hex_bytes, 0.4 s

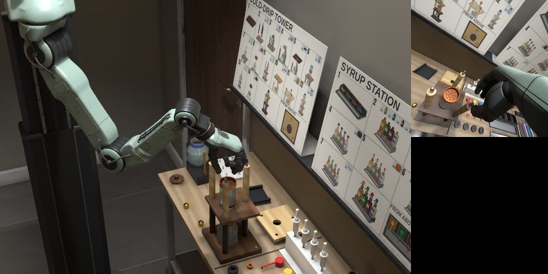R 54 1134 1599, 0 100 0, 99 0 17, 30, tips 20 32 149, 30 81 150, 8 81 149, -13 49 80. Base. Camera 1520, -1 54 84, 100 1 0

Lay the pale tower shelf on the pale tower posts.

80080080080080080075D7FC62680779E9DB8117F868F5AC800800800800800800
